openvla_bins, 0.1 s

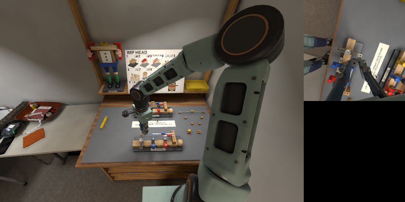R -46 164 668, 0 74 68, -55 -56 62, 25. Base. Camera 1587, 0 -73 -68

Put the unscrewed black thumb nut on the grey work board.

131 125 134 129 159 155 1 128 128 128
